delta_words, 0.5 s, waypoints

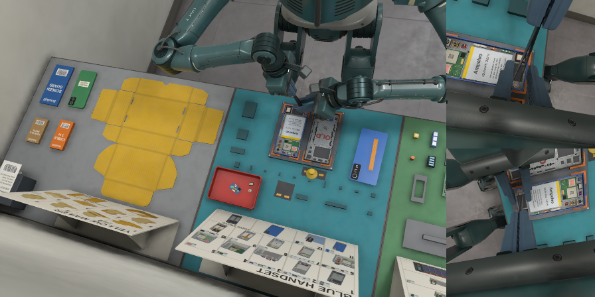R -12 1019 539, 25 96 -8, -28 0 -96, 1. L 16 1100 531, -69 70 21, 29 0 96, 20. Base. Camera 1178, -19 92 34, 98 20 0

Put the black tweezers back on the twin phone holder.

R left 37 up 11 near 79 close 1 L left 34 up 7 near 80 tipaway 3 tipleft 9 B500500500
